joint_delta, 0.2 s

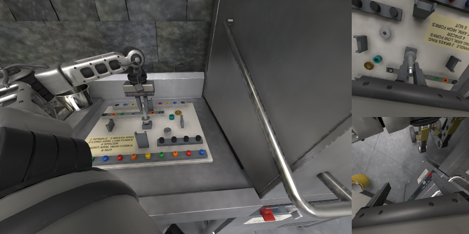R joints 155 76 -102 131 -41 115 -114, 210 -280 297, 0 0 -100, 0 100 0, 110. L joints 128 89 -119 108 -87 98 -117, 348 446 123, 0 0 -100, -70 72 0, 15. Torso joints 304. Base. Head 40 38. Camera 106 56 418, 60 51 -62, 64 -77 0

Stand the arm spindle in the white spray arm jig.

L493498497499497490500485 B500500500 E499500
